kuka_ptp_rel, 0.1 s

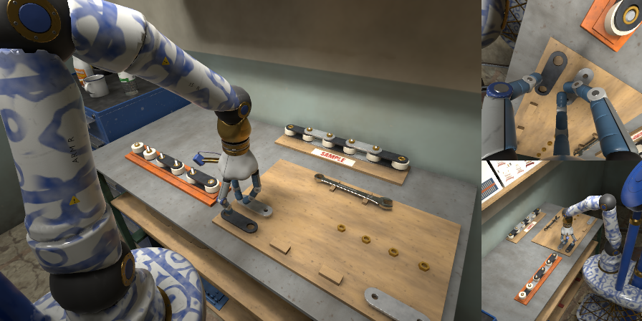R joints -41 8 -45 126 8 48 -9, 396 -5 75, 1 1 -100, 100 -1 1, 28, tips 0 -43 147, 10 6 146, -10 6 147. Torso joints 473. Base. Camera 29 -342 542, 61 54 -58, 63 -78 -7

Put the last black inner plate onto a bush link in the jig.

PTP_REL {A1 0.57, A2 0.61, A3 0.11, A4 0.53, A5 0.74, A6 -0.92, A7 -1.03}
GRIP(28.8)
